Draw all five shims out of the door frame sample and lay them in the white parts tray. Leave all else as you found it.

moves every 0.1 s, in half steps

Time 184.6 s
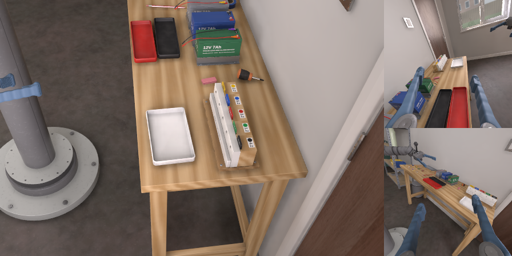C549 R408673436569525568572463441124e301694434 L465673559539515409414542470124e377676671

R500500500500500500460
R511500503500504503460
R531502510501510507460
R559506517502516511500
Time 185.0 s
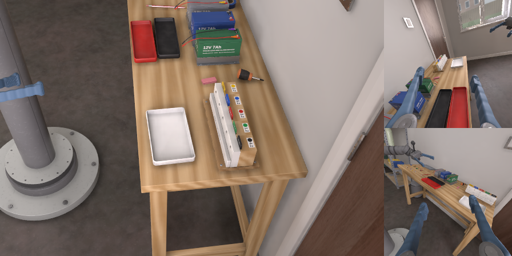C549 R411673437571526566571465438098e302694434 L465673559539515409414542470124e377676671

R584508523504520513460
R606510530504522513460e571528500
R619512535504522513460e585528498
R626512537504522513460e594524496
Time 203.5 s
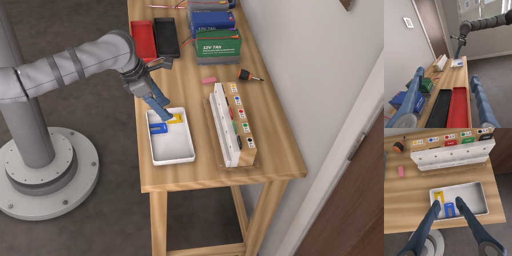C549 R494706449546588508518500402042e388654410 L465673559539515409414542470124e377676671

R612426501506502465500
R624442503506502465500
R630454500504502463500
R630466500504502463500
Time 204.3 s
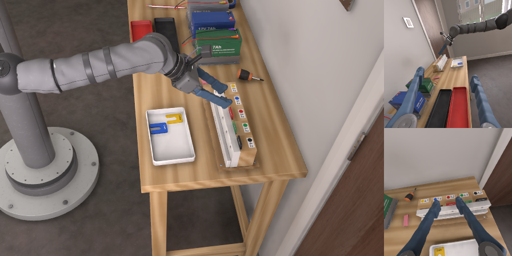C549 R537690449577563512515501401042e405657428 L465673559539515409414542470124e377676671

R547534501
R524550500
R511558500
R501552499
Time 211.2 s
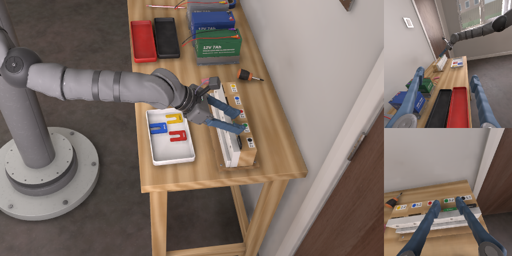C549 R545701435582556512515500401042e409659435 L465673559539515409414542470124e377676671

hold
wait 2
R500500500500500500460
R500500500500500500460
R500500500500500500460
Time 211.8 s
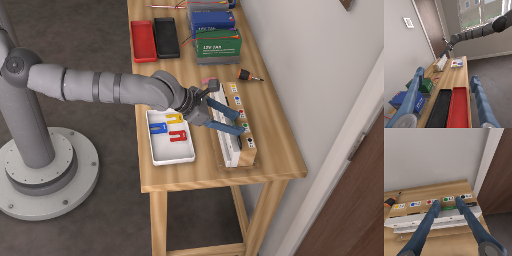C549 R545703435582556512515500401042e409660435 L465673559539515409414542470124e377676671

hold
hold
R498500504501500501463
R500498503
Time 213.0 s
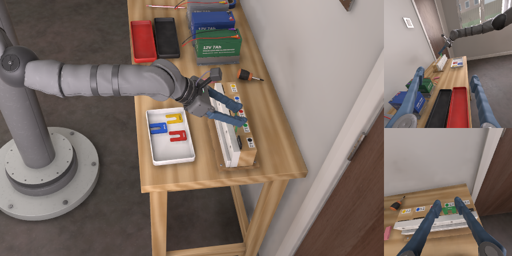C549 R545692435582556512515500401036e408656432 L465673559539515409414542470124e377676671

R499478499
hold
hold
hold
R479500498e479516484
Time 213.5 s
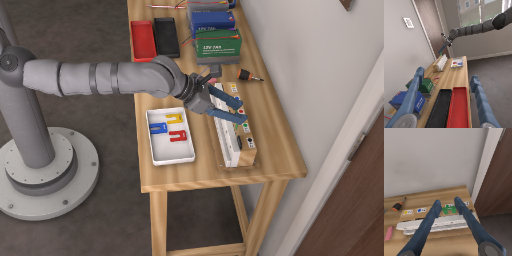C549 R545690435582556512515500401036e408656431 L465673559539515409414542470124e377676671

R455500495
R424502491
R403504492
R388508494500498503500
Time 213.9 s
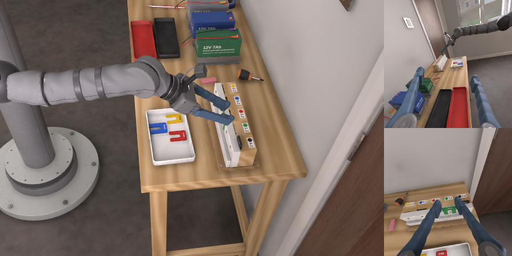C549 R536690433582556511514500401036e397661422 L465673559539515409414542470124e377676671

R381514495500498506500
R380526493498496515500
R381536495497496527500
R387548495497496535500
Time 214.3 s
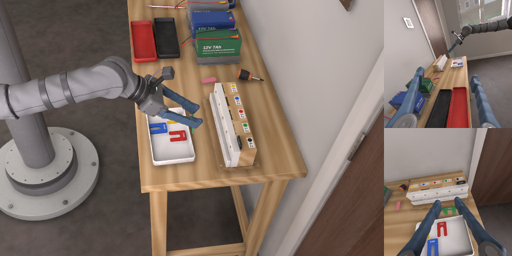C549 R516693432580560511515499401036e380663409 L465673559539515409414542470124e377676671

R397560497495496539500
R417570498495496539500
R436572499494496538500
R460568498494498538500
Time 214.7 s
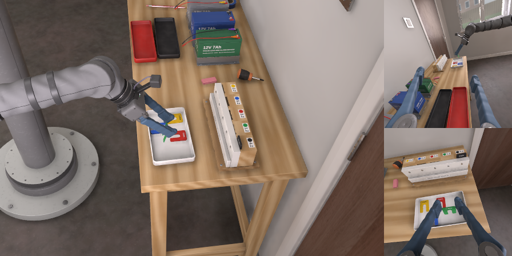C549 R497705432562577511517500401036e376659405 L465673559539515409414542470124e377676671

R475560499493498536500
R487546501496498528500
R493534501498500518514
hold
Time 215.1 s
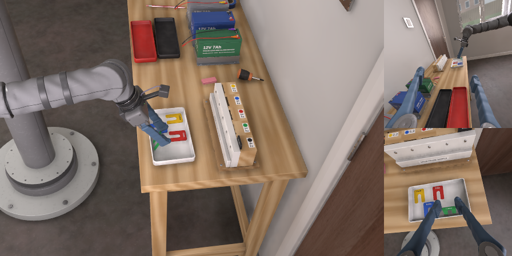C549 R494715431547588509518500402036e381658407 L465673559539515409414542470124e377676671

R500508500
hold
hold
R500500500
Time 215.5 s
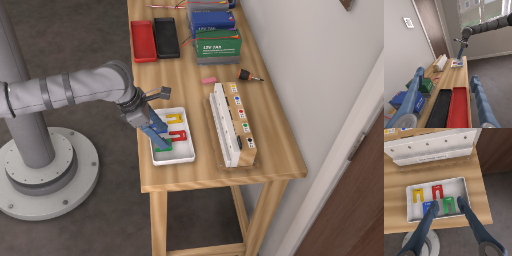C549 R494716431546588509518500402050e382658408 L465673559539515409414542470124e377676671

hold
hold
hold
R507474499
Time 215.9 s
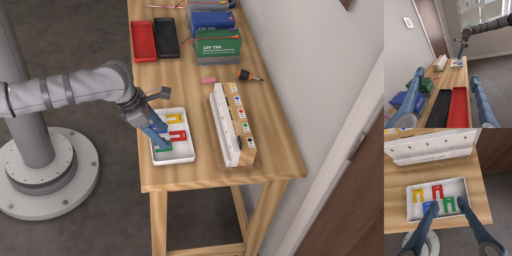C549 R494715432546588509518500402050e382658408 L465673559539515409414542470124e377676671

R516448496500500494500
R541422492502500482500
R566414489504500469500
R596416483507502461500
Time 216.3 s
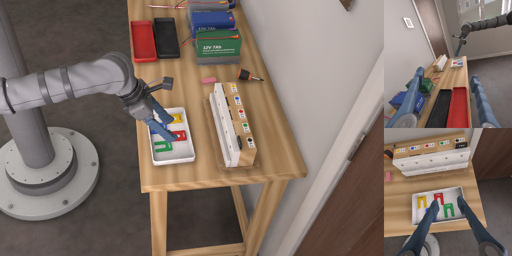C549 R500704430554584509517500402050e383655407 L465673559539515409414542470124e377676671

R613426481508502458500
R624442476506502456500
R629452474508502455500
R629466474508504455500
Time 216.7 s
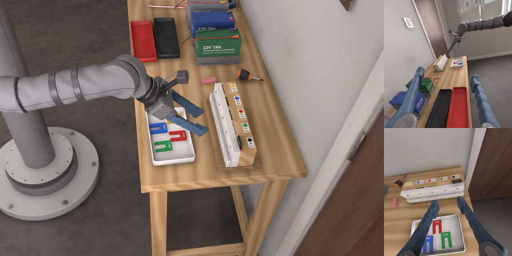C549 R521693427573567513517500401050e390658413 L465673559539515409414542470124e377676671

R624476476508504455500
R611490477504504463500
R594502479501504472500
R569518483501504483500
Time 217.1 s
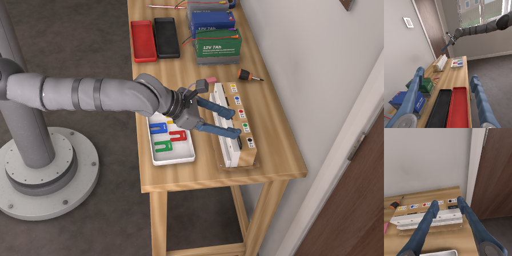C549 R539689423585550514516501401050e402659426 L465673559539515409414542470124e377676671

R547534489
R524550494
R511558498
R503554500
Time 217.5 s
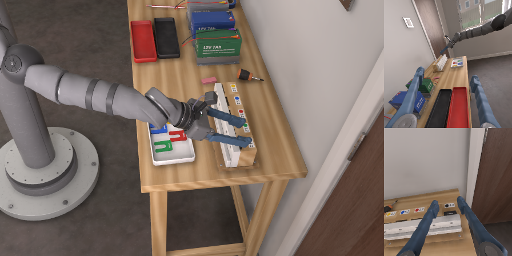C549 R547697421588545514515501401050e410657436 L465673559539515409414542470124e377676671

R501540499
R500524500
hold
hold
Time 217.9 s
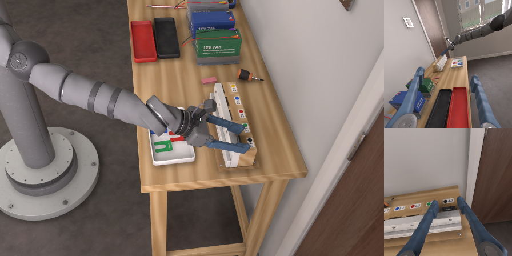C549 R547702421588545513515500401050e412657439 L465673559539515409414542470124e377676671

hold
R500500500500500500460
R500500500500500500460
R500500500500500500460
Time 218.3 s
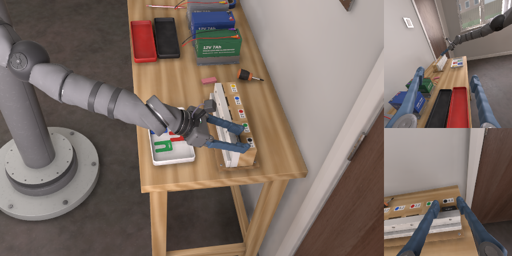C549 R547702421588545513515500401038e412657439 L465673559539515409414542470124e377676671

R500500500500500500460
R500500500500500500490
R500500500500500500490
R500500500500500500490
R500498500
R500492500
R500482500
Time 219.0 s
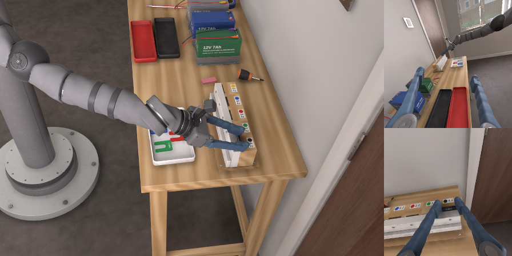C549 R547702421588545513515500401036e412657439 L465673559539515409414542470124e377676671

R500470500
R501456499
R500446500
R500446500
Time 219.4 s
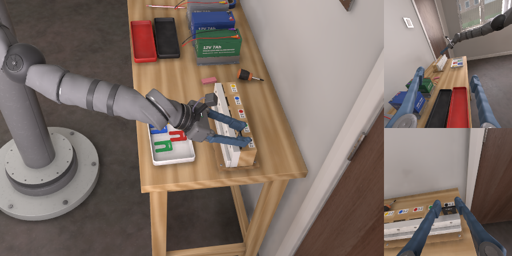C549 R547695421588545513514500401037e410657435 L465673559539515409414542470124e377676671

R499462501
R499480499
hold
R500498500
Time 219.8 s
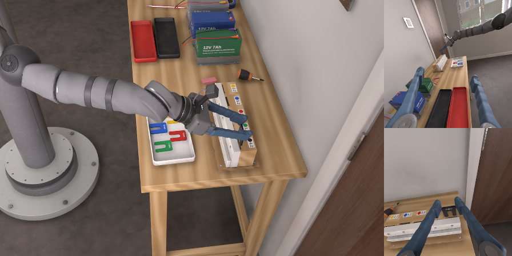C549 R547690421588545513515500401036e409656433 L465673559539515409414542470124e377676671

hold
hold
R477498499
R452498498e440542449
R419502498
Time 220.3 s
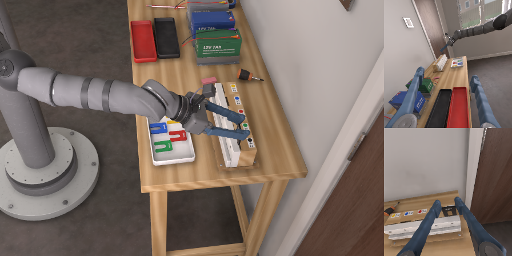C549 R546690421588545513514500401036e404658428 L465673559539515409414542470124e377676671

R399506503500498500500
R385516508500498506500
R381528512499496514500
R387544516496496525500
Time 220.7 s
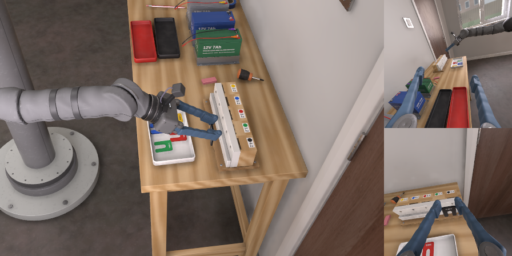C549 R525692422587548512514500401036e385666415 L465673559539515409414542470124e377676671

R397560518494496535500
R419574515494496541500
R440580512494496544500
R461576508495496545500
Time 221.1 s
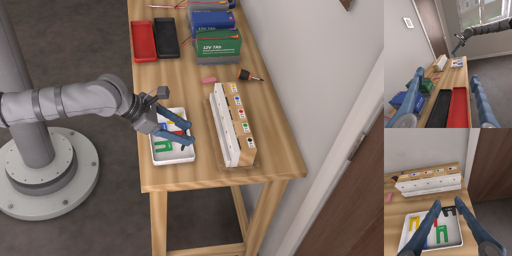C549 R511702424576564512516499401036e378664409 L465673559539515409414542470124e377676671

R478564506495496542500
R489550502496498534500
R496534501496498522513
R497520500497500511500
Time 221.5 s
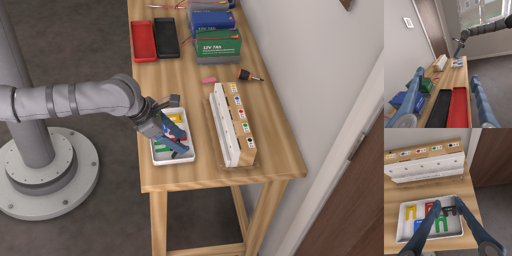C549 R507714425558580511518501402036e385661412 L465673559539515409414542470124e377676671

hold
hold
hold
hold
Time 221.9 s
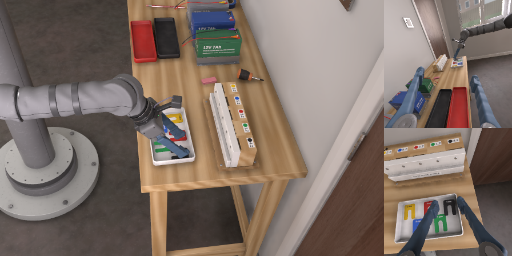C549 R507715425557582510518500402050e386661412 L465673559539515409414542470124e377676671

hold
hold
R499476501
R494450503500500500530
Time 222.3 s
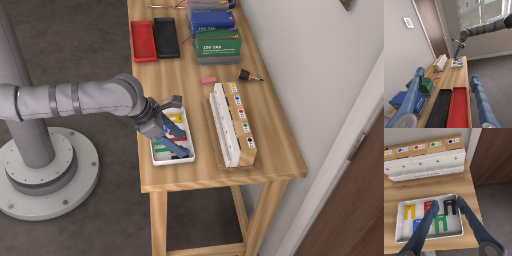C549 R507714425557582510518500402050e386660412 L465673559539515409414542470124e377676671

R484418504500500497500
R473402509502500493500
R460398512502500490500
R451402518503500489500
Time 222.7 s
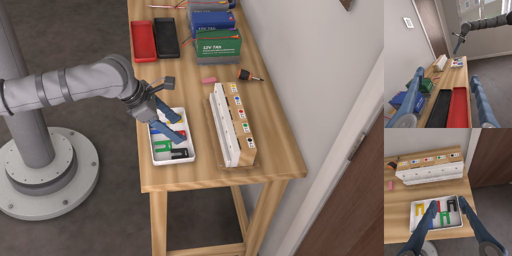C549 R502698426560579510517500402068e381655406 L465673559539515409414542470124e377676671

R450416519502498487500
R450430519503498489500e445490469
R455446516503498489500
R461462514503500489500
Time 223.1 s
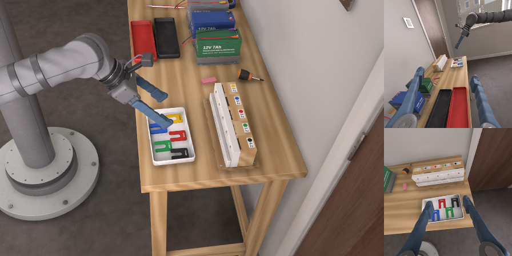C549 R494685430566575511518500402080e372652400 L465673559539515409414542470124e377676671

R476478509
R490490504502500496500
hold
R500500500
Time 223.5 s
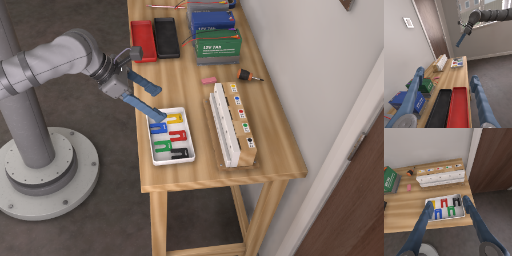C549 R491682431568572512517500402080e368652398 L465673559539515409414542470124e377676671

hold
hold
hold
hold
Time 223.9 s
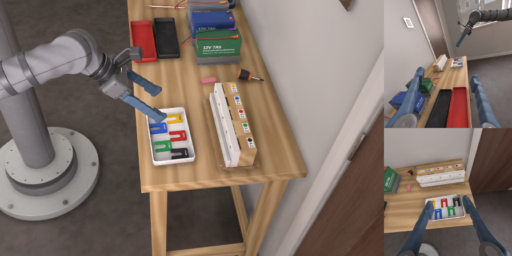C549 R491682431568572512518500402080e368652398 L465673559539515409414542470124e377676671

hold
hold
hold
hold
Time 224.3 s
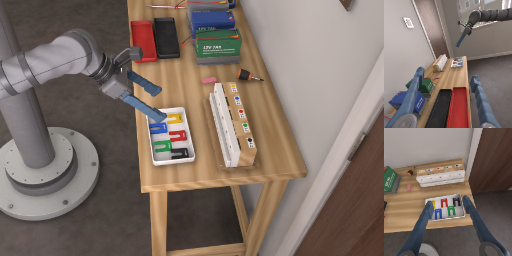C549 R491682431568572512518500402080e368652398 L465673559539515409414542470124e377676671

done
